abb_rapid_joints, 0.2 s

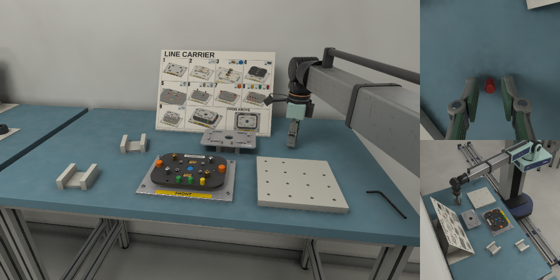R joints 78 89 192 192 0 -89 -61, 226 -827 876, 0 0 -100, -29 -96 0, 27. Torso joints 630. Base. Camera 385 -22 1279, 12 -88 -46, -99 -14 0
MoveAbsJ [78.0,88.9,192.2,192.2,0.2,-88.7,-61.0], vmax, fine, tool0;
g_MoveTo 26.6;
Set_torso [630.0];
Set_base [0.0,0.0,0.0];

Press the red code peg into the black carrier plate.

MoveAbsJ [78.0,88.9,192.2,192.2,0.2,-88.6,-61.0], vmax, fine, tool0;
g_MoveTo 0.0;
Set_base [-0.2,0.0,0.0];
